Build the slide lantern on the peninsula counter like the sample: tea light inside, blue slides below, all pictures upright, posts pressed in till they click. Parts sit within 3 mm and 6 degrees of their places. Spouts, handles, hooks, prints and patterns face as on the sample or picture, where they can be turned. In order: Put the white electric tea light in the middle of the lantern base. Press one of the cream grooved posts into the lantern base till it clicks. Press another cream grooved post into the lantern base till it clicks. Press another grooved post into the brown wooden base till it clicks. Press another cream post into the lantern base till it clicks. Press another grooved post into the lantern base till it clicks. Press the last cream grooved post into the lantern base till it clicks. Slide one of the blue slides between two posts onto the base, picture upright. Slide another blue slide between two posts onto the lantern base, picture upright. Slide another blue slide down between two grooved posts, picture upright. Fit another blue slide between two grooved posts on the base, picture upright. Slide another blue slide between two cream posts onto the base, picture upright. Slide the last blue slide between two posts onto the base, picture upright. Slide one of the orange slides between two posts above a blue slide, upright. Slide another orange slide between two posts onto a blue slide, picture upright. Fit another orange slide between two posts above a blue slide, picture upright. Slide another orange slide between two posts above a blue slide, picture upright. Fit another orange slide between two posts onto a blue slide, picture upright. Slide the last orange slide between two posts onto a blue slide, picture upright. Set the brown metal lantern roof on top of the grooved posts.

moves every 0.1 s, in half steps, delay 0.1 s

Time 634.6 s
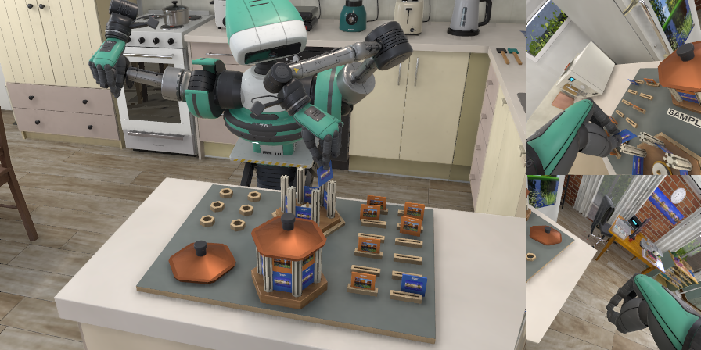C528 R399610574500600500461500408000t513540623i518551625m506544568r490541560l478540555e376616652 L532632507518598502425513565000t515462624i517449625m506456566r490458559l478459553e576583567

L500508500505494507500
L500510500505494507500
L500512500
L500510498
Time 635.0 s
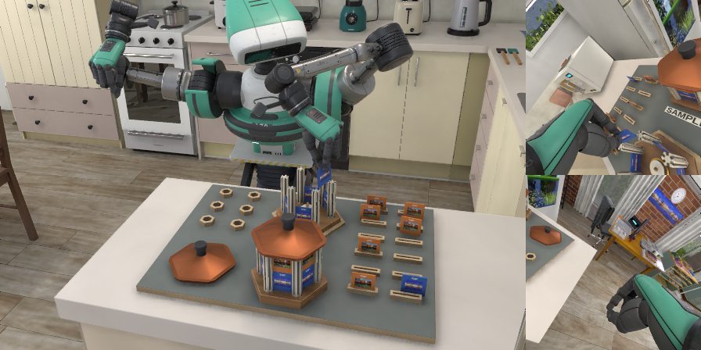C528 R399610574500600500461500408000t513540623i518551625m506544568r490541560l478540555e376616652 L532633507514599505423508563000t515462624i517449625m506456566r490458559l478459553e577584567

L498506498
L498504498498500502500
L498506502496500504500
L502508504495500507500
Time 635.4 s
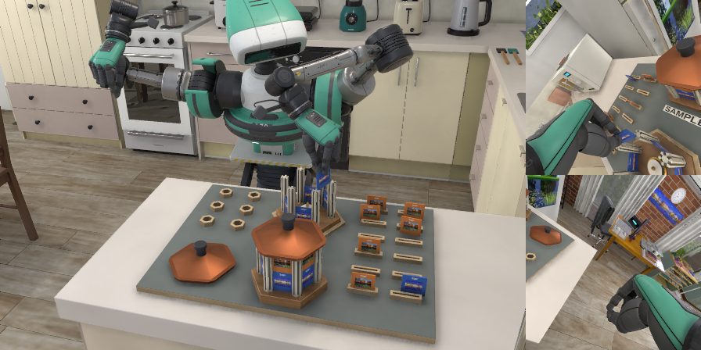C528 R399610574500600500461500408000t513540623i518551625m506544568r490541560l478540555e376616652 L531635506513599505423507563000t515462624i517449625m506456566r490458559l478459553e577584566

L504510504493500507500
Ri501497500 L506510503494500505500
L505510506496500502500
Rt502503500i500497499 L505508506
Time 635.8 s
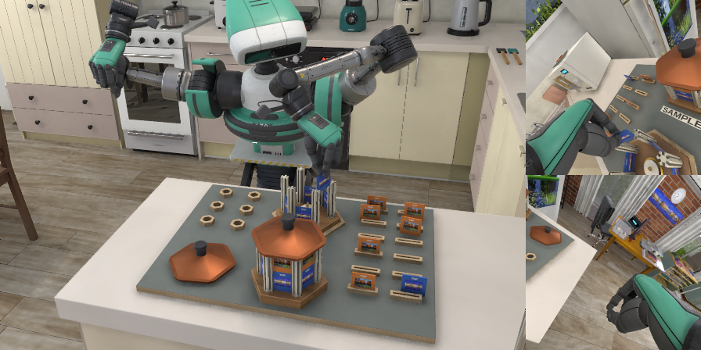C528 R399610574500600500461500408000t513540623i518551625m506544568r490541560l478540555e376616652 L532637507509600501423506563000t515462624i517449625m506456566r490458559l478459553e580585567

hold
Ri500497499 L502502502
Ri500499500m500500501
Ri500501500r500500501l501500501
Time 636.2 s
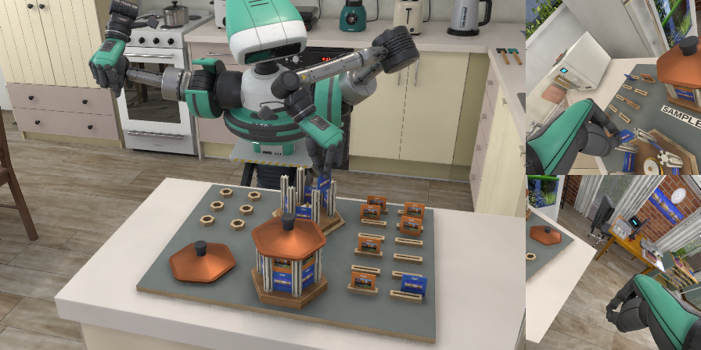C528 R399610574500600500461500408000t513539624i518548625m506544568r490541560l478540555e376616652 L532638507509600500423506563000t515462624i517449625m506456566r490458559l478459553e581585567

Rt502505498i500498499m500500502
Ri500497499m500500501 L500504500504500500500
Rm500500499 L500512498512502497500
Rt501503499m500500499 L500522496521504494500
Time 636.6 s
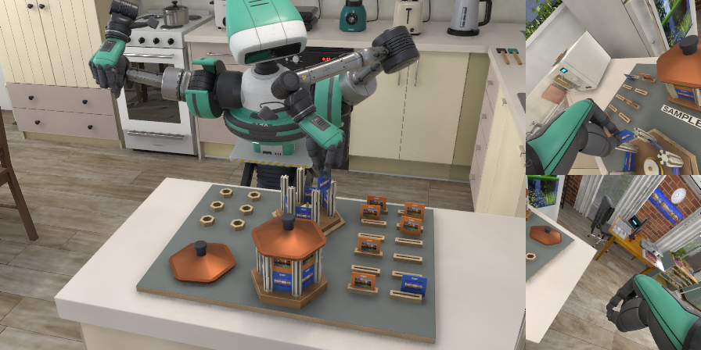C528 R399610574500600500461500408000t513541623i518551625m506544569r490541561l479540556e376616652 L532638507509600501423506563000t515462624i517449625m506456566r490458559l478459553e581585567

Rr500500499l500500499 L497530494529506489500
L497538494533506488500e466522468
Ri501497499 L497540494535506488500e471540457
L499540494533506488500e481552456
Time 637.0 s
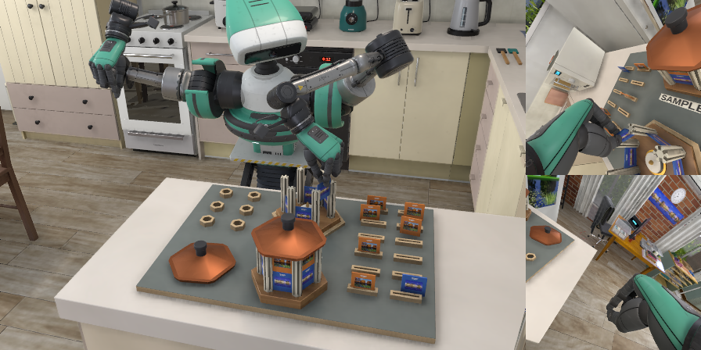C528 R399610574500600500461500408000t513540623i518550625m506544568r490541561l479540555e376616652 L532644507516597519425499566000t515462624i517449625m506456566r490458559l478459553e575588562

L500538496523504491500e483548462
L500540498513502494500e493538475
L500542500
L500540500t500495499i500502500
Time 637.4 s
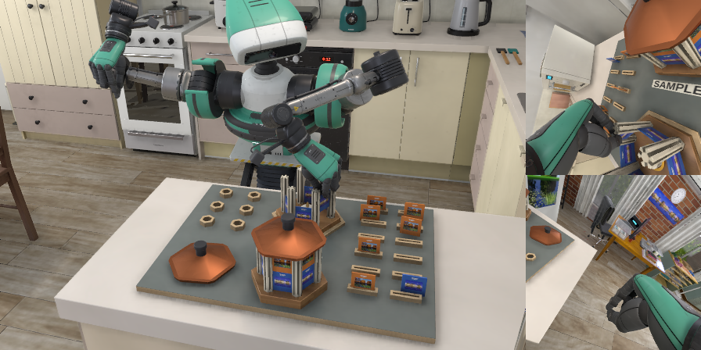C528 R399610574500600500461500408000t513541623i519550625m506544568r490541560l479540555e376616652 L532652507522591535426492567000t516462625i517449625m506456566r490458559l478459553e572597555

L500530502t500499500i500500501
L500516500t500501500i500499500
L500506500t500502500i500499500
Ri500498499 Lt500502500i499498501
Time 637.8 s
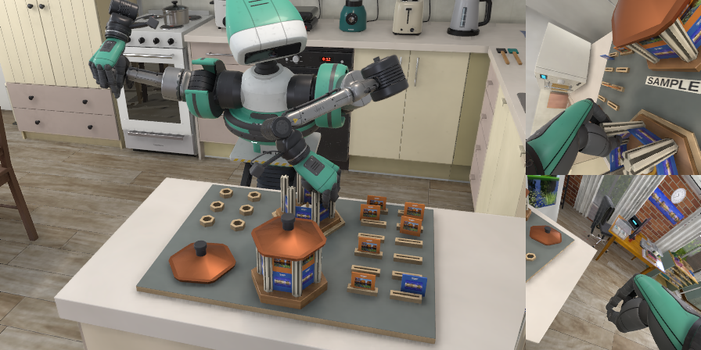C528 R399610574500600500461500408000t513541623i519550625m506544568r490541560l479540555e376616652 L532658507522591536426492567000t515464625i517448626m506456566r490458559l478459553e572599554

L500500502t500502499i499496501
Lt500507499i498487500m500500503r500500502l500500502
Lt500505500i499491500m500499504r500502503l501502503
Lt500502500i499495499m500499504r500502504
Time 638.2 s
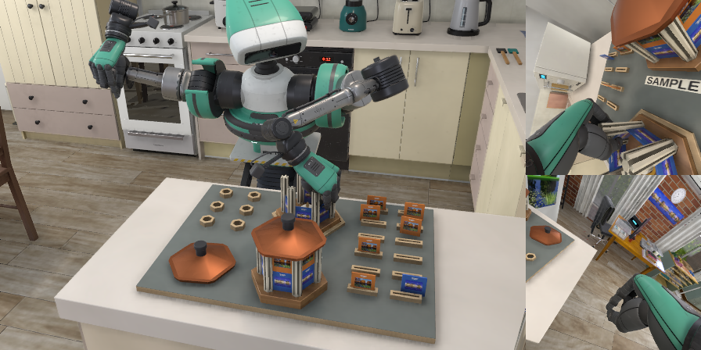C528 R399610574500600500461500408000t513541623i519551625m506544568r490541560l479540555e376616652 L532658507522591536426492567002t515467624i516444626m506456567r490458559l478459554e572599554

Lt500497500m500500502r500502503l501501503
L500496500m500500502r500501503l500500502
L500480500m500500502r500500502l500500502
L500458500m500500502r500500502l500500502
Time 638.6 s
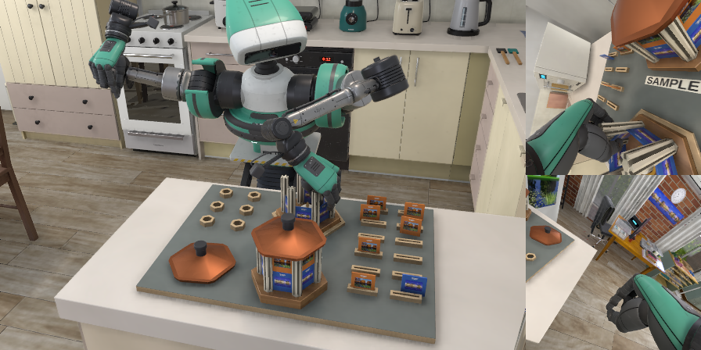C528 R399610574500600500461500408000t513541623i519551625m506544568r490541560l479540555e376616652 L532658507522591536426492567006t515468624i515439625m506456571r490460564l479461557e572599554

L500440500m500500502e501486508
L500434498r500499501e501490506
L504442496500502500500m500501501
L507454491498504500500m500501501
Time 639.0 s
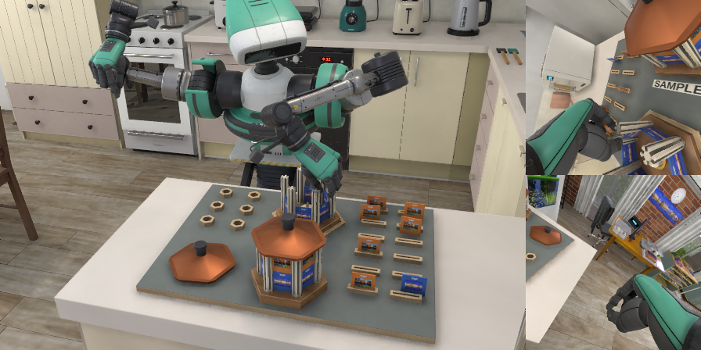C528 R399610574500600500461500408000t513541623i519551625m506544568r490541560l479540555e376616652 L532648507522591535426492567005t515467624i515439625m506456573r490460566l479461559e572597555

L515474476496512500500
L525490459492520503500
L536504444489528505500
L543508437487532508500
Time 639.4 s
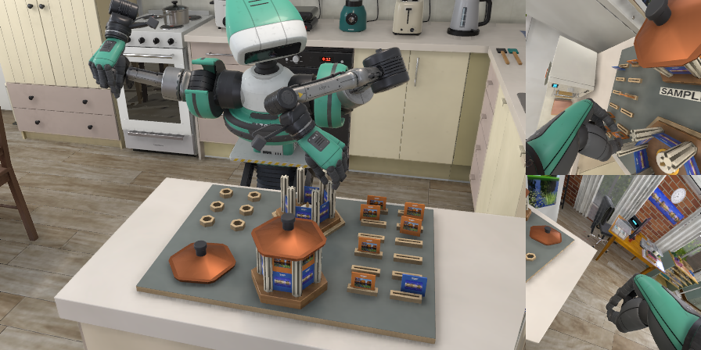C528 R399610574500600500461500408000t513541623i519551625m506544568r490541560l479540555e376616652 L535642502524592531432493573005t515467624i515439625m506457574r490459566l479461559e574595557

L545512432485534510500
Ri500497499 L547514432485536510500
L545516432485536510500
L545516432487536512500
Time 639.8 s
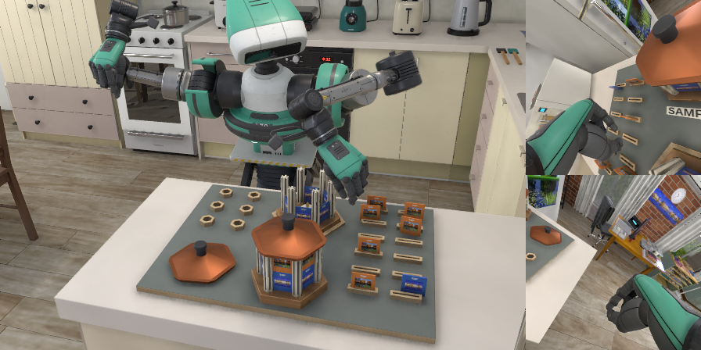C528 R399610574500600500461500408000t513541623i519551625m506544568r490541560l479540555e376616652 L544644488524595517451497587005t515467624i515439625m506457574r490459566l479461559e583598559

L547518432487536514500
L549518432487536514500
L547518432489536513500
L547518432490536515500
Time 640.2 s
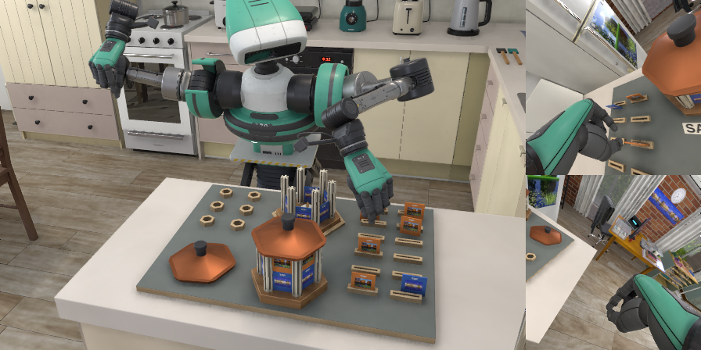C528 R399610574500600500461500408000t513541623i519551625m506544568r490541560l479540555e376616652 L553647474520598504474501597005t515467624i515439625m506457574r490459566l479461559e592604561

L546520430492536515500
L546520430492534515500
L546520430492534515500
L547520432492534517500
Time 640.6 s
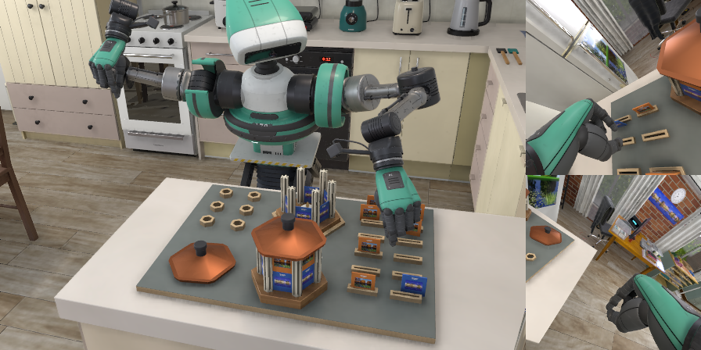C528 R399610574500600500461500408000t513541623i519551625m506544568r490541560l479540555e376616652 L563652458509599495501505600005t515467624i515439625m506457574r490459566l479461559e596611561

L541520441494530515500
L533520452493524513500e481522478
L519520470e484510484
L509518487e493502491
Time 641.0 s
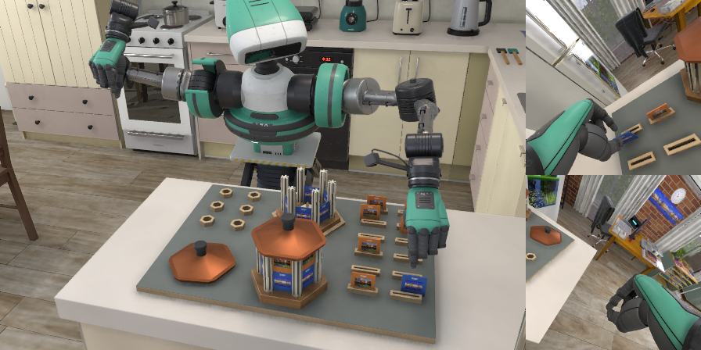C528 R399610574500600500461500408000t513541623i519551625m506544568r490541560l479540555e376616652 L569655448499600491519509598005t515467624i515439625m506457574r490459566l479461559e594616558

L500514498500502500500e498500498
hold
hold
hold
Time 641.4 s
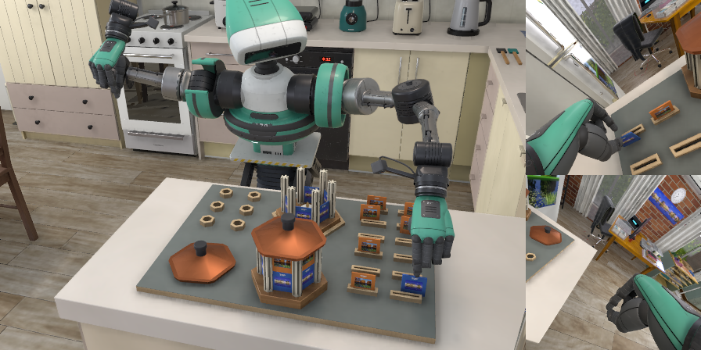C528 R399610574500600500461500408000t513541623i519551625m506544568r490541560l479540555e376616652 L570658446498599490521510597005t515467624i515439625m506457574r490459566l479461559e592616557

hold
L500512502
L500524502t500498500i500503500
L502530500t500495500i501505500
L500524500498500500500
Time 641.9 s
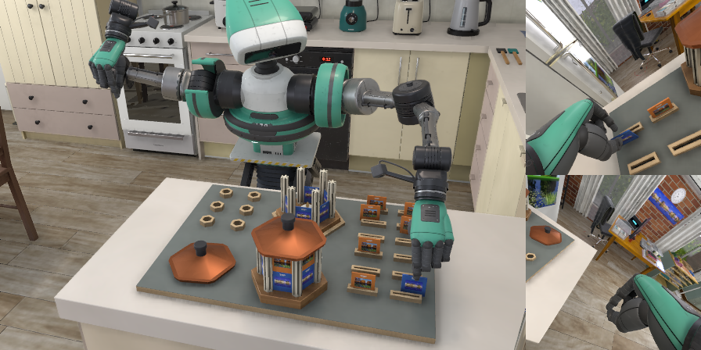C528 R399610574500600500461500408000t513541623i519551625m506544568r490541560l479540555e376616652 L570661446498599490521510597003t515466624i516441626m506457574r490459566l479461559e593617557

Lt500496500i501505500
L500504502t500496500i500505500
Lt500496500i500505500
L500500500t500498500i500503500
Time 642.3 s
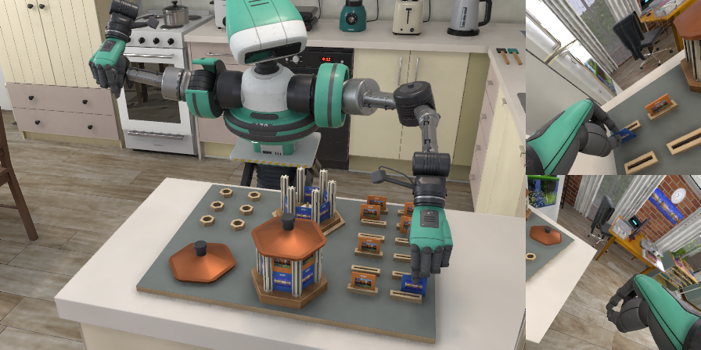C528 R399610574500600500461500408000t513541623i519551625m506544568r490541560l479540555e376616652 L571663446498599489521511597000t515461625i516446626m506457574r490459566l479461559e594618557

Lt500496498i501505498m500500499r500500499l500500499
Lt500494497i501507497m500500497r500500497l500500497
Lt501491497
L498492504500504500500i501505499m500500497r500500497l501499497
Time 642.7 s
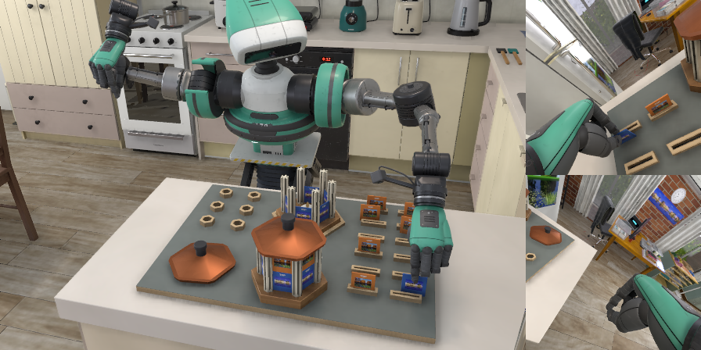C528 R399610574500600500461500408000t513541623i519551625m506544568r490541560l479540555e376616652 L570663446498599489521511597000t515463624i517450625m506457572r490459564l479461557e594618557

L495476509500508500500m500500497r500500497l501499498
L488462517500518500500m500500497l500499498
L479456531500528498500i501508498m500500497r499500497l500500498
L471460544500536498500
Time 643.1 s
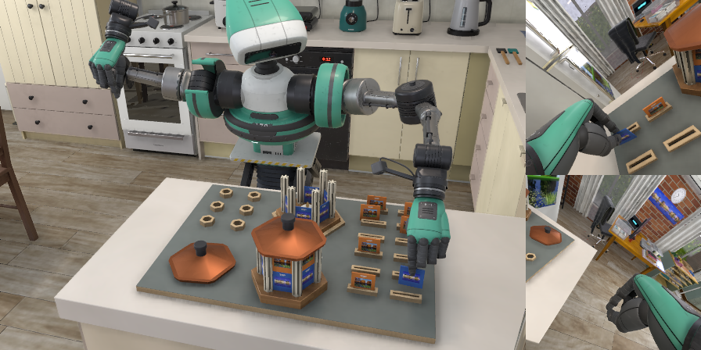C528 R399610574500600500461500408000t513541623i519551625m506544568r490541560l479540555e376616652 L569659448497599490529511595000t515460624i517447626m506457569r490459561l479460555e595617558

L466462550500538498500t501492498m500500497r500499498l500499499
L466466552500540498500
L466468552498540498500
L464470552498540500500
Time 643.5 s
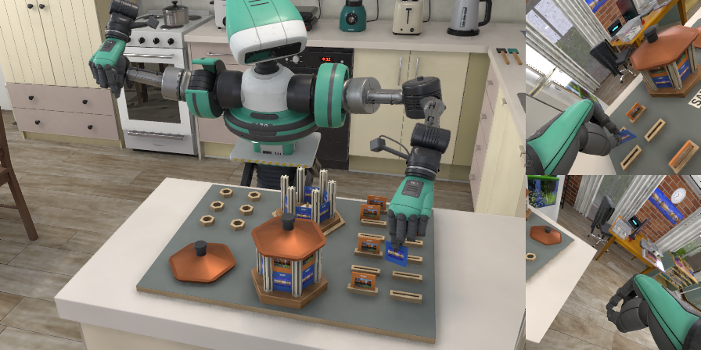C528 R399610574500600500461500408000t513541623i519551625m506544568r490541560l479540555e376616652 L562651458497599490554511584000t515462625i517449626m506456565r490459558l478459553e600615562

L464472552500540500500
L464472554500540498500
L464472554500538498500
L464474554500538500500
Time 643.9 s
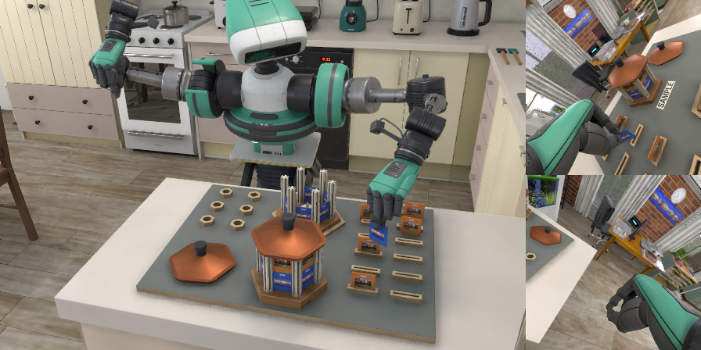C528 R399610574500600500461500408000t513541623i519551625m506544568r490541560l479540555e376616652 L555646469495599489575511565000t515462625i517449626m506457565r490459558l478459553e603615565

L464474554500540500500
L464474554498540500500
L464474554498538500500
L464474554498538500500
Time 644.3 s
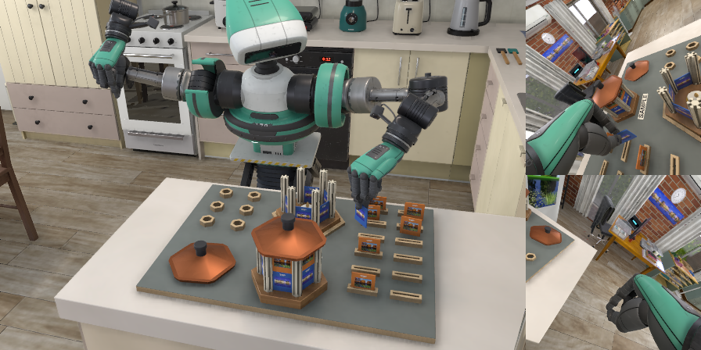C528 R399610574500600500461500408000t513541623i519551625m506544568r490541560l479540555e376616652 L547641480493599489590511543000t515462625i517449626m506457565r490459558l478459553e605615567

L464476554498540498500
L462476553498540500500i501505498m500499500r499499500
L462476553500540500500
L464476554500538500500
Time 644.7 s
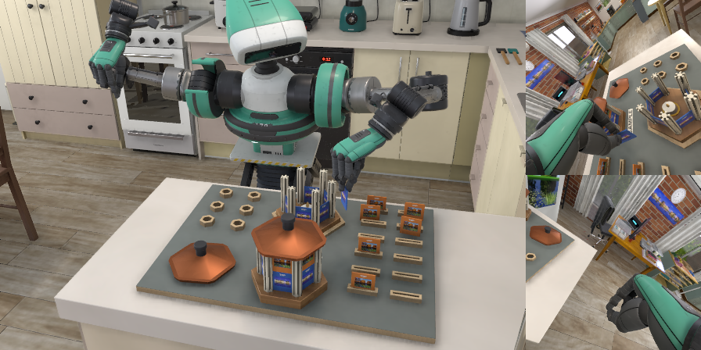C528 R399610574500600500461500408000t513541623i519551625m506544568r490541560l479540555e376616652 L540636491491599489598511516000t515462625i517449625m506456565r490458558l478459553e605614567

L464476556498538500500
L462478557498540500500
L462478555498540500500
L462478555498540500500
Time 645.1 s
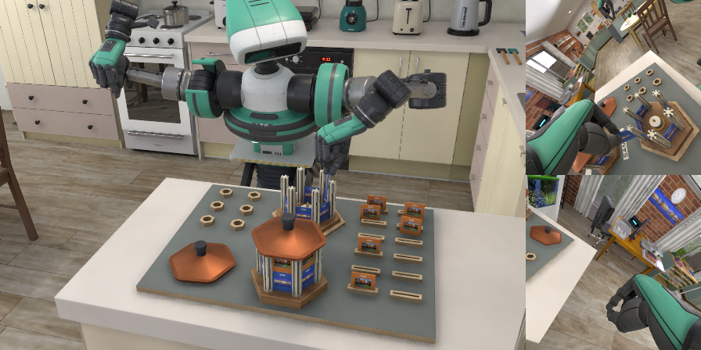C528 R399610574500600500461500408000t513541623i519551625m506544568r490541560l479540555e376616652 L532632502489599491599510489000t515462625i517449625m506456565r490458559l478459553e604613567

L462480555498538502500t502490497
L462482557498538502500
L462484557498538502500
L462488557500540500500
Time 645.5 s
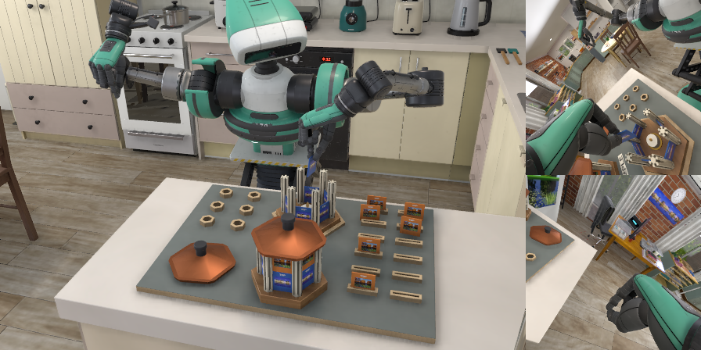C528 R399610574500600500461500408000t513541623i519551625m506544568r490541560l479540555e376616652 L524628514486599492592510463000t515462625i517449625m506456565r490458559l478459553e601611565

L460492557500540500500
L466502550498536502500
L474516539498532502500
L485526526500522502500e495514491
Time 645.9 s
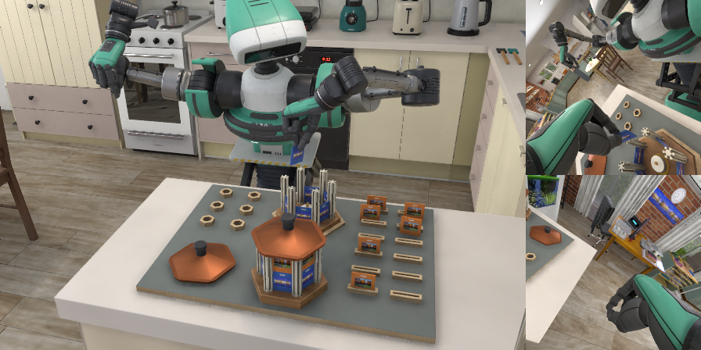C528 R399610574500600500461500408000t513541623i519551625m506544568r490541560l479540555e376616652 L517627524484598494579510440000t515462625i517449625m506456565r490458559l478459553e598609563

L493528513500512500500
L498522502
hold
hold
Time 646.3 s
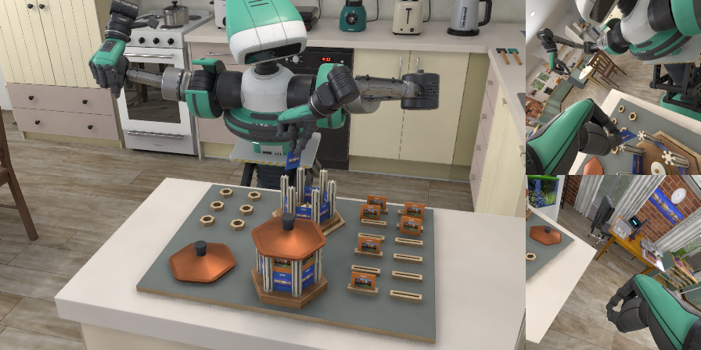C528 R399610574500600500461500408000t513541623i519551625m506544568r490541560l479540555e376616652 L515632526483598496574510433000t515462625i517449625m506456565r490458559l478459553e598611562

hold
Rt502504500
L502500500
hold
hold
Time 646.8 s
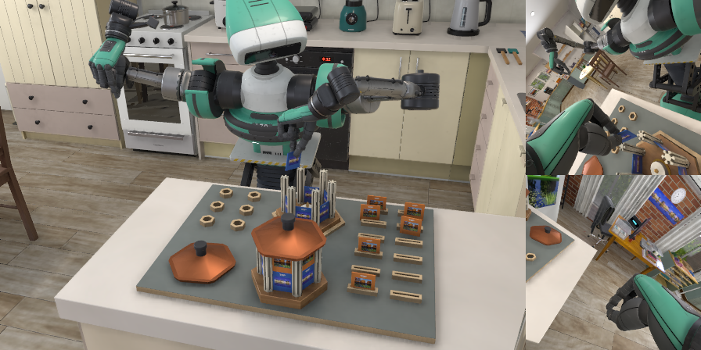C528 R399610574500600500461500408000t513541624i519551625m506544568r490541560l479540555e376616652 L515632526483598496574510433000t515462625i517449625m506456565r490458559l478459553e598611562

Rt501503499
hold
L498504502497494494500
L496508504495490491500
L496510504495492493500
Rt501502499 L500510502
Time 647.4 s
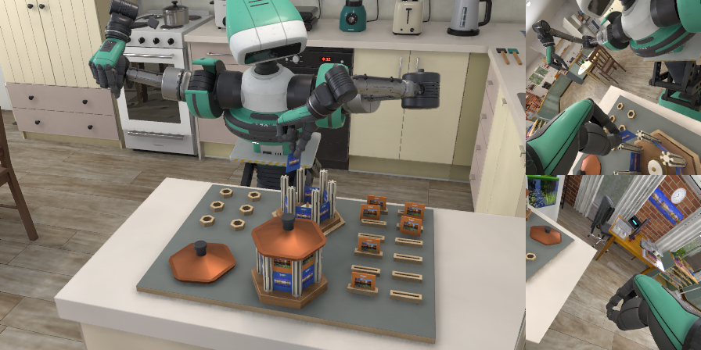C528 R399610574500600500461500408000t513541624i519551626m506544568r490541560l479540555e376616652 L515634527487599493577505437000t515462625i517449625m506456565r490458559l478459553e598611562

L502508502
L504506502
L502504502504500496500
L498506500505500493500
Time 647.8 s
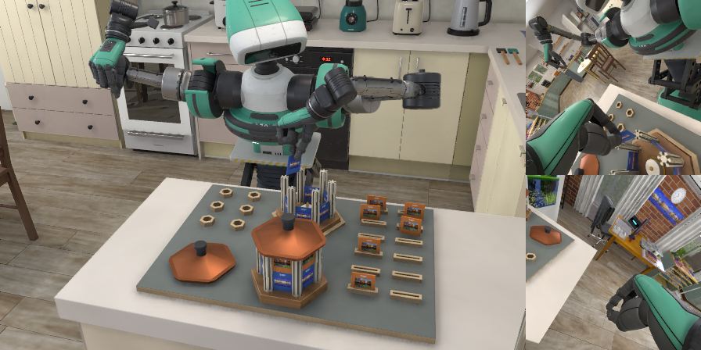C528 R399610574500600500461500408000t513541623i519551625m506544568r490541560l479540555e376616652 L516635527489599493578504437000t515462625i517449625m506456565r490458559l478459553e599611563

L494510497507500493500
L495512494505500493500
L496510496504500496500
L496508496502500498500
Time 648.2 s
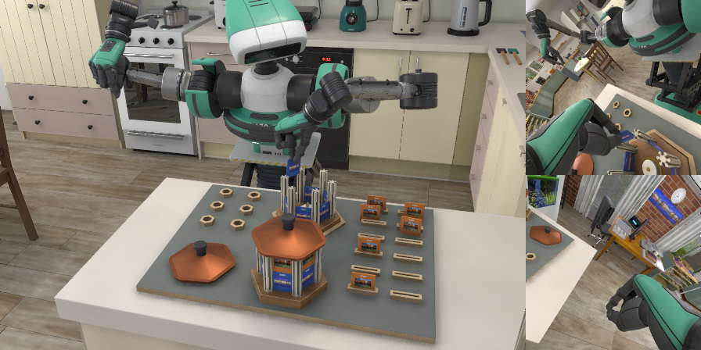C528 R399610574500600500461500408000t513541623i519551625m506544568r490541560l479540555e376616652 L515637526493600496578503437000t515462625i517449625m506456565r490458559l478459553e596611561

L498506496
L498504498
hold
hold
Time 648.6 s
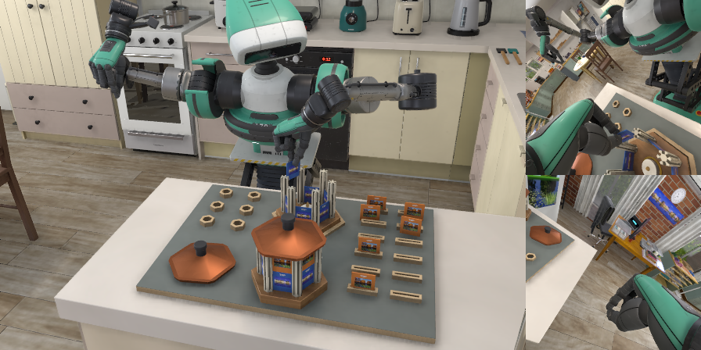C528 R399610574500600500461500408000t513541623i519551625m506544568r490541560l479540555e376616652 L514638526493600497578503437000t515462625i517449625m506456565r490458559l478459553e595611560

hold
L502506502494502503500
L502514504487504506500
L503522506479504508500
L503528506473504511500
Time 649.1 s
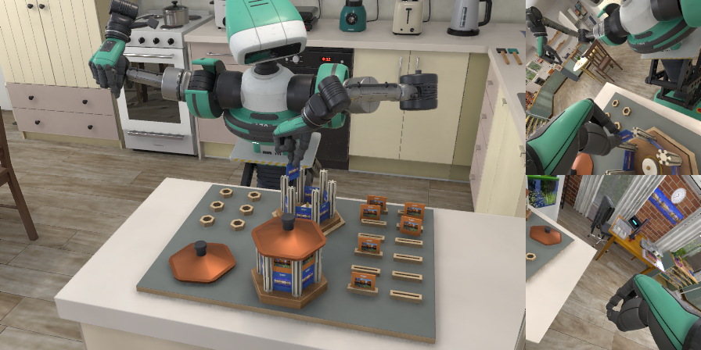C528 R399610574500600500461500408000t513541623i519551625m506544568r490541560l479540555e376616652 L514640526492599493577502436000t515462625i517449625m506456565r490458559l478459553e597611561

L505532506469506512500
L505536506469506512500e538512532
L505534506471506511500e536512532
L503530506475504511500e533520528
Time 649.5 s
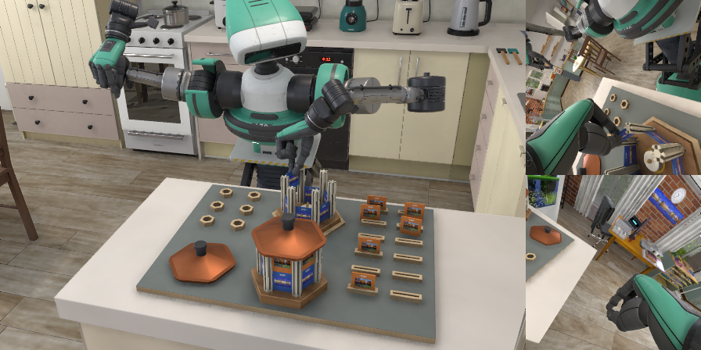C528 R399610574500600500461500408000t513541623i519551625m506544568r490541560l479540555e376616652 L514646526484595474575495434000t515462625i517449625m506456565r490458559l478459553e604614566

L502534504483504508500e522522518
L502538502e513514511
L502538500e507502507
L500532502t501492498i500503499e505498506
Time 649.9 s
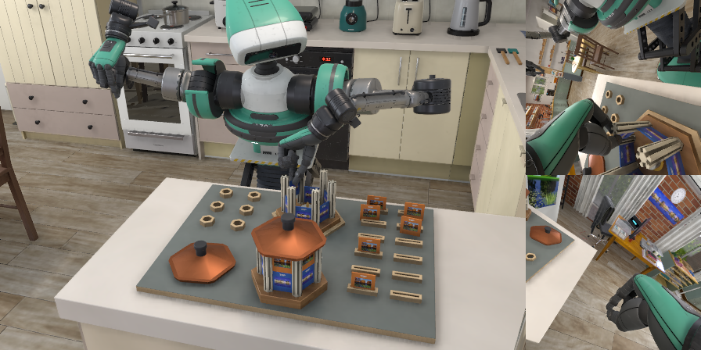C528 R399610574500600500461500408000t513541623i519551625m506544568r490541560l479540555e376617652 L515653526478590463573490433000t515462625i517449625m506456565r490458559l478459553e609618570

L500524502t500497499i500501500
L502516500t500501500i500499500
L502510500t500501500i500499501
Lt501502500i500498501
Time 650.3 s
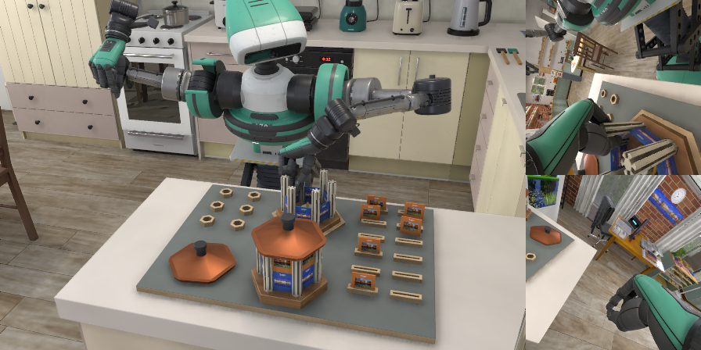C528 R399610574500600500461500408000t513541623i519551625m506544568r490541560l479540555e376616652 L515658526478590463573490433000t515463625i517448626m506456565r490458559l478459553e609618571

Li500497501
Lt500505499i499494500m500500502r500500501l500500501
Lt500506500i499492500m500500503r500502503l501502503
Lt500503499i499494499m500503506r500502504l500501504
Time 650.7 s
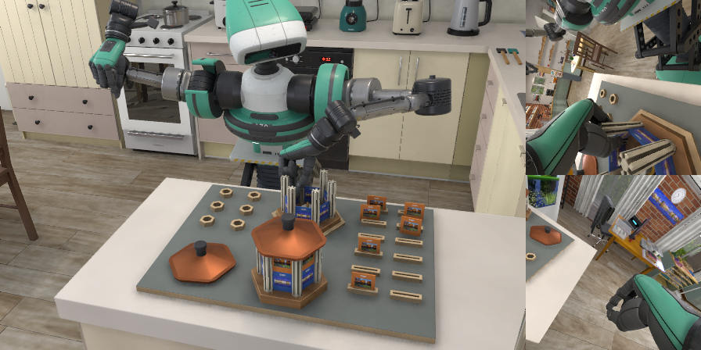C528 R399610574500600500461500408000t513541623i519551625m506544568r490541560l479540555e376616652 L515659526478590463573490433000t516466625i517445627m506455565r490458559l478459553e609618571

Lt500499500m500502507l500500503
Lm500501507r500501503l500500502
L500488500m500499506r500500502
L500466500m500498504r500500502l501500501
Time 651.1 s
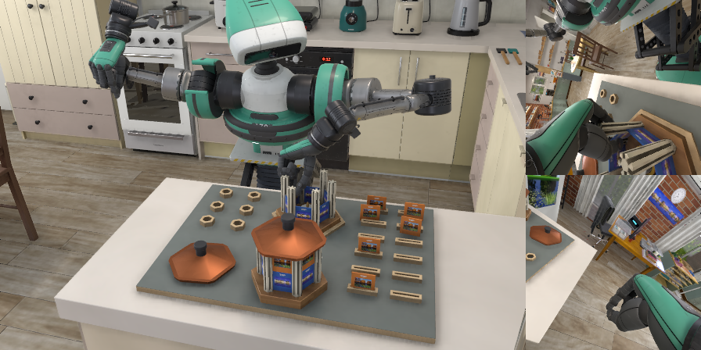C528 R399610574500600500461500408000t513541623i519551625m506544568r490541560l479540555e376616652 L515659526478590463573490433004t515468625i516440626m506458574r490460564l478460558e609618571

L500444500m500499500r500500502l501500501
L500434500r500500502
L500434498500498500500m500500498l500501501
L502442496500496500500
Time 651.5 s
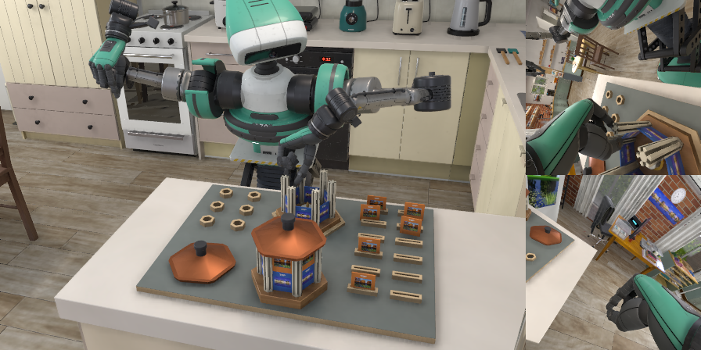C528 R399610574500600500461500408000t513541623i519551625m506544568r490541560l479540555e376616652 L515650526478590463573490433005t515467625i516439626m506456576r490460566l479460559e608615571

L507456489502488500500
L516470478506478499500
L525482469508468497500
L532490464508464497500
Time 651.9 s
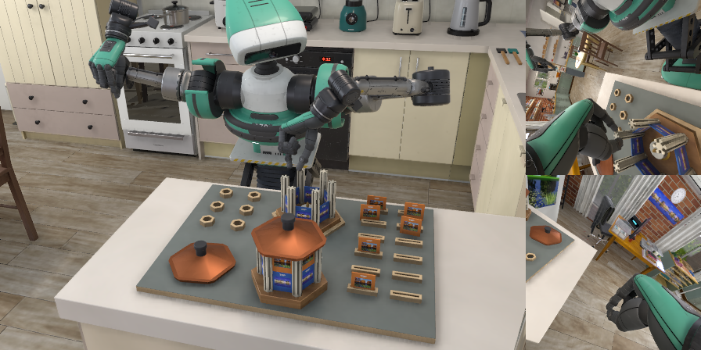C528 R399610574500600500461500408000t513541623i519551625m506544568r490541560l479540555e376616652 L517640523482591463580492441005t515467625i516439626m506456575r490460566l478461559e608612571

L538494463508462499500
L540498465508462501500
L542500467508462501500
L543502469508462501500
